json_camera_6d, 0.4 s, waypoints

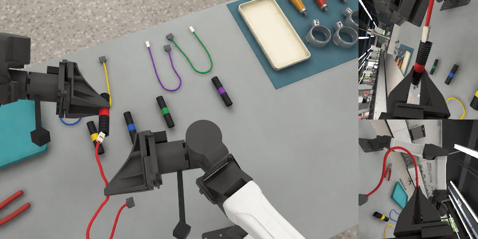R -121 128 480, -99 15 -4, -2 -38 -92, 3. L -161 -23 572, 90 6 43, -38 58 72, 20. Camera 760, 1 -33 -94
{"right": {"position": [-0.121, 0.128, 0.480], "rotation": [0.159, 0.912, -0.379, -0.021, -0.381, -0.924], "gripper": 0.003}, "left": {"position": [-0.161, -0.023, 0.572], "rotation": [0.211, 0.814, -0.542, -0.382, 0.579, 0.721], "gripper": 0.020}}

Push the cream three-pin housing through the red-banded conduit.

{"right": {"position": [-0.121, 0.127, 0.480], "rotation": [0.155, 0.912, -0.380, -0.022, -0.382, -0.924], "gripper": 0.000}, "left": {"position": [-0.160, -0.028, 0.579], "rotation": [0.211, 0.812, -0.545, -0.383, 0.581, 0.718], "gripper": 0.016}}
